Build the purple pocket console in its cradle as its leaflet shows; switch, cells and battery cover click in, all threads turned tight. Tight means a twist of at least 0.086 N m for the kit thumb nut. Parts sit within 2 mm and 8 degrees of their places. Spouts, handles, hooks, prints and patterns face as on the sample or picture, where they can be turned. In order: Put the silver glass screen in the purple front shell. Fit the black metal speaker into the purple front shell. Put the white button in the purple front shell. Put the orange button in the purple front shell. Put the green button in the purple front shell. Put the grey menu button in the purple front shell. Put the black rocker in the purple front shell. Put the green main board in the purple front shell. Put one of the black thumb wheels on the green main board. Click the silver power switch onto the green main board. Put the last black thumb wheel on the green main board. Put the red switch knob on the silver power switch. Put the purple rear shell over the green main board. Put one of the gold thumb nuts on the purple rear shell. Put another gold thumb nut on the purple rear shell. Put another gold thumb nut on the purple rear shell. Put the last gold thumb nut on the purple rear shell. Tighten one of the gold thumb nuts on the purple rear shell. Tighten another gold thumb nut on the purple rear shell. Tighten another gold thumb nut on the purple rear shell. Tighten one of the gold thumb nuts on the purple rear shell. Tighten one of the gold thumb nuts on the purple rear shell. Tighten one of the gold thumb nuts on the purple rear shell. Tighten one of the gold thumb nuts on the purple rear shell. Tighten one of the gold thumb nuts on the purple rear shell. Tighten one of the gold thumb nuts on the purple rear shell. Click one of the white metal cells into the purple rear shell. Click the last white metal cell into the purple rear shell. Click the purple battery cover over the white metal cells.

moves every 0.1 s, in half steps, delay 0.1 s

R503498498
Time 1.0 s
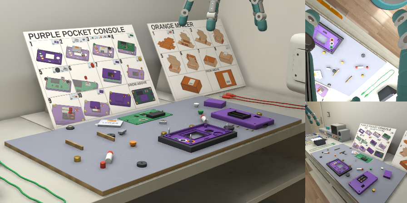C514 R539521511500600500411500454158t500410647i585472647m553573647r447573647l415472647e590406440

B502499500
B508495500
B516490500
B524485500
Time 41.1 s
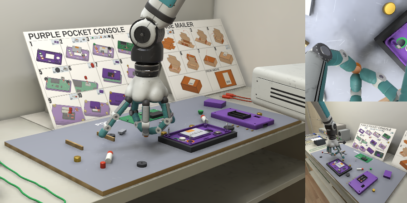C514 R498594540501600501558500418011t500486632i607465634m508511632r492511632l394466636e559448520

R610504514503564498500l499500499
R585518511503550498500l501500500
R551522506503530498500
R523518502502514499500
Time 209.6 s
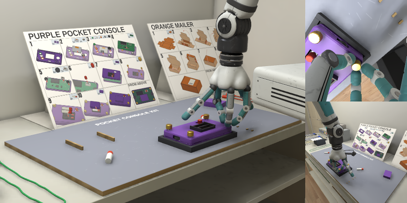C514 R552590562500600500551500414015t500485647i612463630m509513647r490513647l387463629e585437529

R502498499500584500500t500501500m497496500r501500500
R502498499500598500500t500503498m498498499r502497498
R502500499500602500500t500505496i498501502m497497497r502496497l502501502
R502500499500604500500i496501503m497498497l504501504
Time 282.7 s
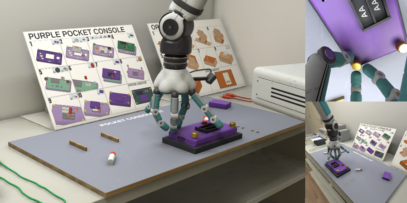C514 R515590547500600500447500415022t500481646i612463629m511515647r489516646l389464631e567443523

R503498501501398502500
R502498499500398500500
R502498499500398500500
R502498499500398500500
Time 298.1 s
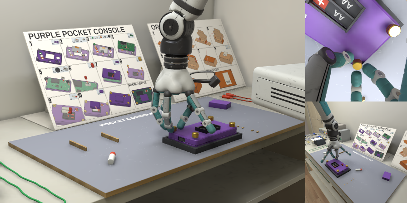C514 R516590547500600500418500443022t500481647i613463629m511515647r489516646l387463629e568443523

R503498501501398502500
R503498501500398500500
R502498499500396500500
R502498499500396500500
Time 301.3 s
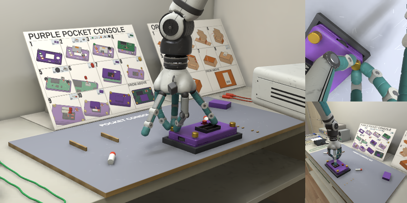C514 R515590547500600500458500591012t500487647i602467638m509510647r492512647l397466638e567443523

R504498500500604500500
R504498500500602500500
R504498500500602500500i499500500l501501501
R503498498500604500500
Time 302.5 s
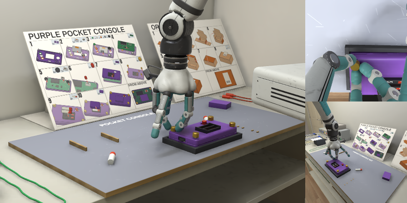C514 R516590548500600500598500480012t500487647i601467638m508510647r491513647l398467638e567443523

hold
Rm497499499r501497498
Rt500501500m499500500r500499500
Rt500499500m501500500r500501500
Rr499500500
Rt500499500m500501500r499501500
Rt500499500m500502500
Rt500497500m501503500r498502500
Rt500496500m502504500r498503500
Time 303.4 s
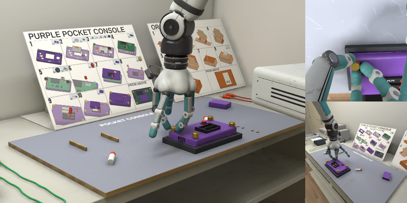C514 R516590547500600500598500479015t500485647i601467638m509511647r490514647l398467638e568443523

Ri502499499r498502500l498499499
Ri507498495r499501500l494498495
Ri508498494r500499500l492497493
Ri508498494l493497494
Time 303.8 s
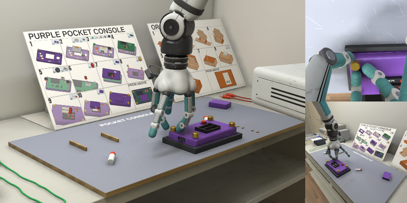C514 R516590547500600500598500479022t500481647i603466637m511514647r489516647l397467637e568443523

Ri506498495r500499499l494498495
R502490499
R503482498500496500500
R505474497500482500500i502499498l499500499
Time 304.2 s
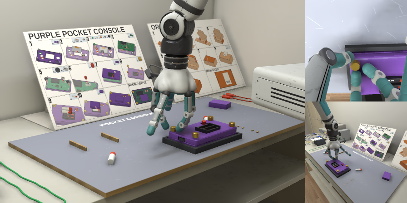C514 R515590547500600500598500479021t500481647i611464630m511515647r489515647l388464630e568443523

R505470497500462500500i503499497
R507478496500434500500
R509490492500410500500i501500499
R511496491500398500500i501500499l498499498
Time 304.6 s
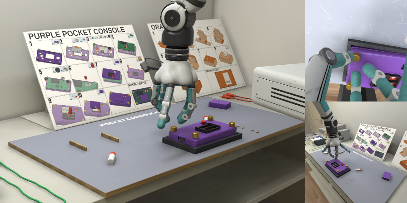C514 R516585547500600500600500508022t500481647i612463630m511515647r489515646l389464631e572440521

R511498491500396500500
R511498491500396500500
R508498490500394500500l499500499
R509498492500394500500
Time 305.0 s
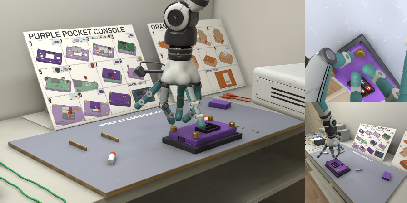C514 R518584545500600500573500568022t500481647i611464631m511515647r489515646l387463629e573439520

R511498491500396500500
R511498491500396500500
R511498491500394500500
R511500491500394500500l498499498
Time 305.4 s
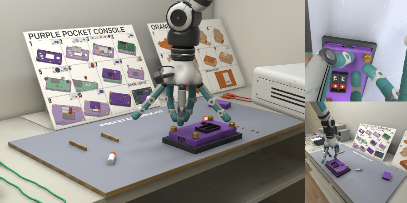C514 R519584543500600500503500600022t500481647i611464631m511515647r489515646l388464630e574439519

R509500492500396500500
R509498492500396500500
R509496492500394500500l500500499
R511498491500394500500
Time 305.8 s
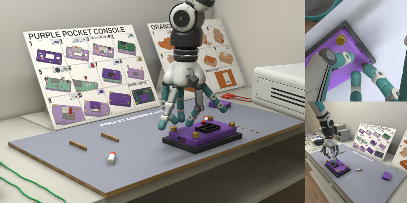C514 R521585541500600500424500565022t500481647i611464631m511515647r489515646l387463629e575438518

R511498491500396500500
R511498491500396500500
R509498492500394500500l500500501
R509500492500394500500
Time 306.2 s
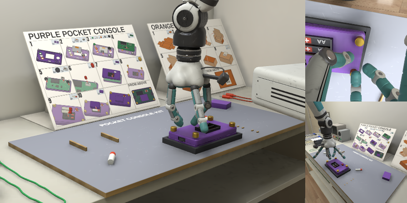C514 R523584540500600500400500502022t500481647i611464631m511515647r489515646l388464629e576437517

R511500491500396500500l500500501
R511498491500396500500
R511498491500394500500
R509498492500394500500l499500499
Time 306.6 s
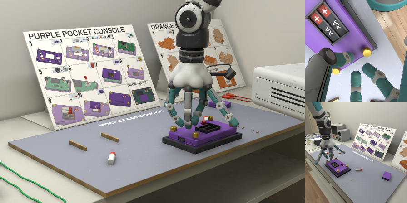C514 R525585538500600500435500424022t500481647i611464631m511515647r489515646l388464630e577437516

R509498492501396502500
R511498491501396502500
R511498491500394500500l498499498
R509498492500394500500
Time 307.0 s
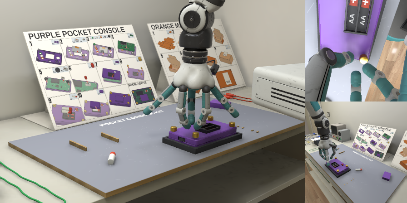C514 R526584536500600500508500400022t500481647i611464631m511515647r489515646l389464631e578436515

R509498492500402500500
R509498492500412500500l500500499
R507504493500436500500
R505510497500464500500
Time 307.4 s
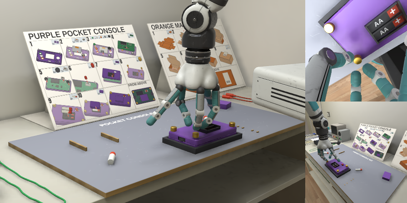C514 R528584534500600500573500432022t500481647i611464631m511515647r489515646l387463629e579435514

R504508500500484500500
R503502501l500500501
hold
Rl500500501
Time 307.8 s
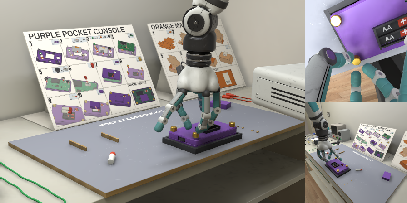C514 R528586534500600500584500446022t500481647i611464631m511515647r489515646l387463629e578436515

hold
R502504499
R502514499l499500499
R502518499
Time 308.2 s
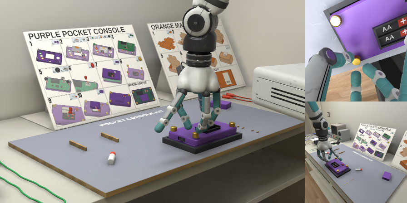C514 R528586534500600500584500445022t500481647i611464631m511515647r489515646l388464630e577436515

R502516499
R503510501l498499498
hold
hold
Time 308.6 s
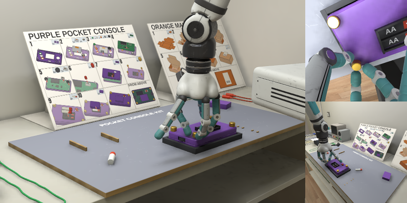C514 R528590534500600500584500445022t500481647i611464631m511515647r489515646l389464631e574438516

R502498499t500502499m499499499l500500499
R502498499500504500500t500505499m497496499r502497500
R502498499500510500500t500506500m496496500r503497501
R502498499500522500500t500505500r503497500
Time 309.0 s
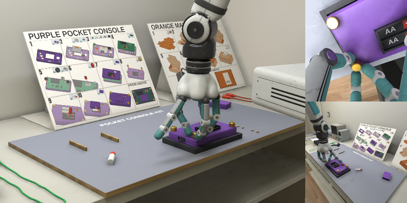C514 R528590534500600500582500443017t500484646i611464631m510513646r489514646l390464632e574438516

R503498501500554500500t500505500m500501500r503496500
R503500501500584500500t500500499m500500499r504495499
R502500499500600500500t500503498i501500499m497496498r502497498l496499497
R502498499500602500500t500504498i499500501m496495498l498500499
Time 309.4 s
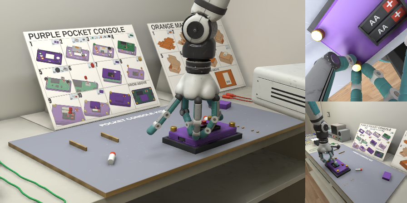C514 R528590534500600500556500417013t500487647i611464631m509513647r491512648l392465633e574438516

R503498501500602500500i498501502r500498498l501500500
R503498501500604500500i497501502m497497498l503501502
R502498499500604500500t500504498
R502498499500602500500i498500501l499500499
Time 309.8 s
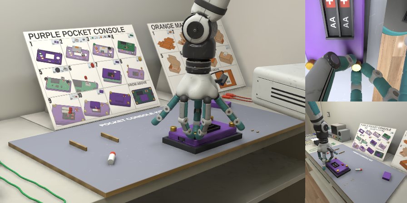C514 R528590534500600500473500404012t500487647i608465634m509512647r492512647l395466636e574438516

R502498499500602500500i495501504l498499498
R502498499500602500500
R502498499500602500500
R503498501500604500500
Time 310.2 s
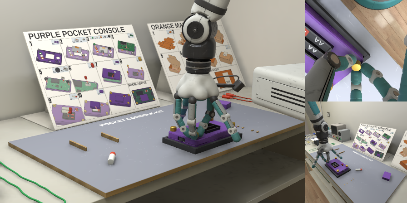C514 R528590534500600500419500441012t500487647i604466636m509512647r492512647l397467638e574438516

R503498501500604500500i500501500
R502498499500602500500
R502498499500602500500
R503498501500602500500i499500500
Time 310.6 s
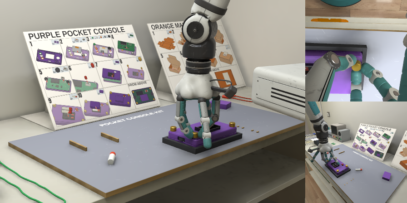C514 R528590534500600500401500514012t500487647i603467638m509512647r492512647l398467638e574438516

R503498501500602500500
R503498501500604500500
R502498499500604500500
R502498499501602502500
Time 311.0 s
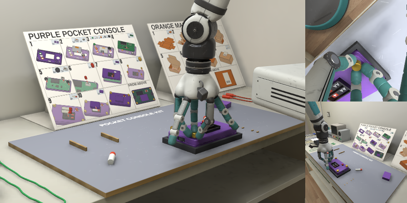C514 R528590534500600500439500579012t500487647i601467638m509512647r492512647l398467638e574438516

R503498501501602502500
R503498501500602500500
R503498501500602500500
R502498499500604500500
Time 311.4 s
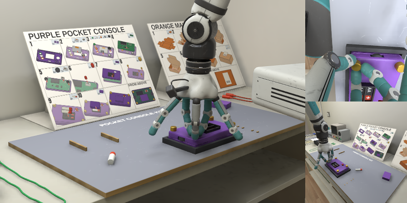C514 R528590534500600500521500598012t500487647i601467638m509512647r491512647l398467638e574438516

R502498499500604500500
R502498499500602500500
R504498500500602500500
R504498500500602500500
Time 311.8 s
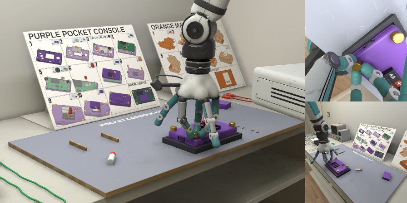C514 R528590534500600500583500556012t500487647i601467638m509512647r491512647l398467638e574438516

R502498499501602502500
R502498499501594502500
R502498499500556500500
R502498499500518500500
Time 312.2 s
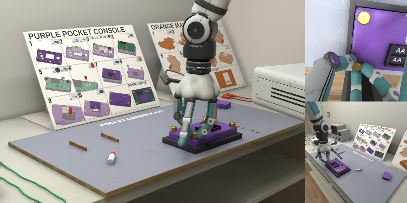C514 R528590534500600500600500494012t500487647i602467638m509512647r491512647l398467638e574438516

R502498499500502500500
hold
Rr501499499
R503498501t500502499m499499499r501500500l498500499
R503498501500496500500t500499500m500501500r499500500l499500500
R503498501500490500500
